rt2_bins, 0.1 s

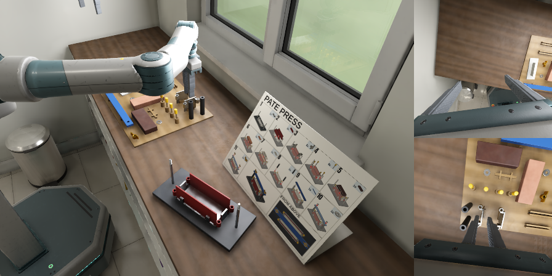R 667 -390 98, 0 0 -100, 29 96 0, 24. L 676 257 292, 0 0 -100, 0 -100 0, 128. Base. Camera -72 -1119 795, 56 48 -68, 65 -76 0

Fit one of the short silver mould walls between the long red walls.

0 128 128 128 128 128 128 207 128 128 128 128 128 128 0 128 128 128
